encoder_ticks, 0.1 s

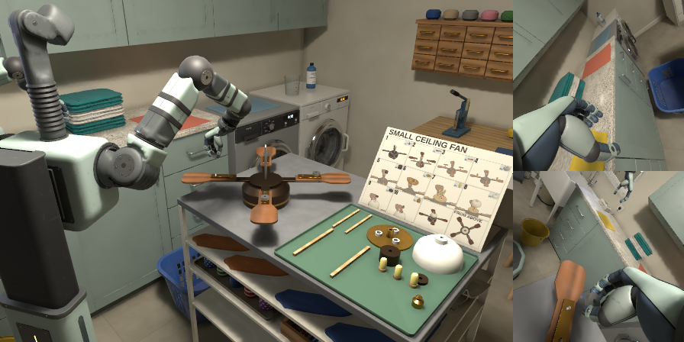R joints 147 21 -17 95 -44 -45 -67, 487 -258 189, 0 1 -100, 27 96 1, 19, tips 13 23 104, 18 54 105, 4 54 106, -11 49 102. L joints 170 62 44 123 79 -9 -28, 426 331 282, 0 0 -100, -99 -17 0, 48, tips 13 -9 104, 17 -70 106, 4 -70 105, -10 -71 103. Torso joints 726. Base. Camera -704 -768 712, 87 26 -42, 28 -96 -1
3723,2283,1854,3134,1545,1541,1281,19,13,23,104,18,54,105,4,54,106,-11,49,102,3983,2752,2544,3447,2943,1949,1726,48,13,-9,104,17,-70,106,4,-70,105,-10,-71,103,726,0,0,2048

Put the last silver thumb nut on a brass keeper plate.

3691,2281,1850,3142,1545,1570,1253,4,14,36,100,17,47,103,4,47,103,-11,49,102,3984,2753,2544,3448,2944,1949,1726,48,13,-9,104,18,-70,105,3,-70,106,-10,-71,103,726,0,0,2048
